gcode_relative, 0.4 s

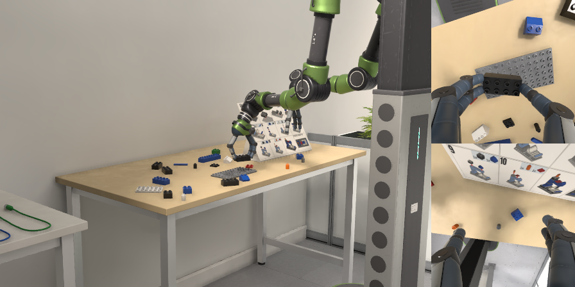R 524 -144 934, 0 0 -100, 34 -94 0, 126, tips 0 -75 146, 12 74 147, -12 74 147. L 483 229 860, 0 -1 -100, 25 97 -1, 57, tips 0 35 145, 12 -39 147, -12 -39 147. Base. Camera -1123 1818 1310, 73 -66 -17, -67 -74 0

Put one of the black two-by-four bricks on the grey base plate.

T1 G91 G1 X0.1 Y0.3 Z0.0
T2 G91 G1 X-6.0 Y59.2 Z-31.3 A0.3 B-0.1 C13.7 S42.3
